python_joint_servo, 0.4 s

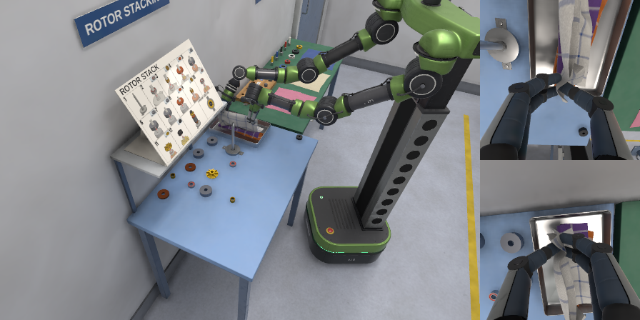R joints 1 48 45 31 -64 104, 818 -202 120, 24 -15 -96, -46 -89 2, 0, tips 0 -5 142, 12 7 144, -12 6 144. L joints -24 46 50 41 -91 87, 658 -120 121, 10 -7 -99, -45 -89 2, 0, tips 0 6 141, 12 -6 144, -12 -7 144. Torso joints 638. Base. Camera 776 1235 1153, -3 -71 -70, -100 2 2
right.servo_j([0.017, 0.841, 0.784, 0.545, -1.125, 1.810])
right.gripper.move(0.000)
right.move_thumb(0.000, -0.005, 0.142)
right.move_index(0.012, 0.007, 0.144)
right.move_middle(-0.012, 0.006, 0.144)
left.servo_j([-0.420, 0.796, 0.880, 0.723, -1.588, 1.521])
left.gripper.move(0.000)
left.move_thumb(0.000, 0.006, 0.141)
left.move_index(0.012, -0.006, 0.144)
left.move_middle(-0.012, -0.007, 0.144)
torso.move(0.638)
base.move(0.000, 0.000, 0.000)

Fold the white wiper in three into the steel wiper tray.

right.servo_j([0.033, 0.818, 0.886, 0.513, -1.207, 1.857])
right.move_thumb(0.000, 0.011, 0.132)
right.move_index(0.012, -0.007, 0.138)
right.move_middle(-0.012, -0.007, 0.138)
left.servo_j([-0.438, 0.800, 0.926, 0.737, -1.622, 1.563])
left.move_thumb(0.000, -0.010, 0.132)
left.move_index(0.012, 0.007, 0.137)
left.move_middle(-0.012, 0.006, 0.138)
